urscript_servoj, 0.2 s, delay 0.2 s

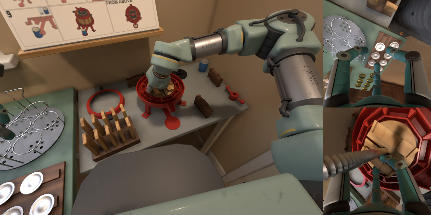R joints 103 28 -103 117 -140 87 57, 538 -69 128, 50 10 -86, -84 -18 -51, 28, tips 0 -29 146, 17 6 150, -18 6 150. L joints 115 68 -76 130 -114 144 -103, 304 317 268, 0 0 -100, -43 -90 0, 48, tips 0 32 147, 27 -16 146, -27 -16 147. Torso joints 253. Base. Head -11 51. Camera 100 -13 522, 61 -12 -78, -19 -98 0
servoj([1.7903, 0.4935, -1.7996, 2.0361, -2.4365, 1.5140, 0.9978]) # right
rq_move(205) # right
set_thumb([0.000, -0.029, 0.146]) # right
set_index([0.017, 0.006, 0.150]) # right
set_middle([-0.018, 0.006, 0.150]) # right
servoj([2.0036, 1.1862, -1.3322, 2.2689, -1.9958, 2.5064, -1.7988]) # left
rq_move(170) # left
set_thumb([0.000, 0.032, 0.147]) # left
set_index([0.027, -0.016, 0.146]) # left
set_middle([-0.027, -0.016, 0.147]) # left
set_torso([0.253])
set_base([0.000, 0.000, 0.0000])
set_head([-0.1946, 0.8915])

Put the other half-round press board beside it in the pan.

rq_move(189) # right
set_index([0.026, 0.011, 0.150]) # right
set_middle([-0.027, 0.011, 0.150]) # right
servoj([1.9804, 1.1843, -1.3042, 2.2690, -2.0116, 2.5260, -1.8073]) # left
rq_move(169) # left
set_index([0.027, -0.016, 0.147]) # left
set_middle([-0.027, -0.017, 0.147]) # left
